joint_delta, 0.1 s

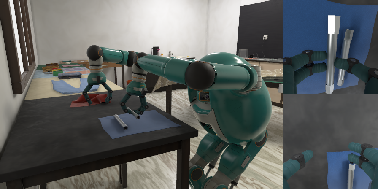R joints 125 49 -75 63 98 -99 -137, 637 -149 914, -1 -1 -100, -100 1 1, 64, tips 0 -41 140, 12 40 141, -12 40 141. L joints 122 48 -71 102 -94 93 81, 532 34 887, 23 0 -97, 97 0 23, 10, tips 0 14 128, 12 -14 130, -12 -14 130. Torso joints 336. Base. Camera 829 861 1188, -38 -90 -24, -92 39 -2

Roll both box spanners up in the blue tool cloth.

R500502500499498498496501t500500500i500499501m500501500 L490468484475463480504490t500486490i500511494m500511495 B500500500
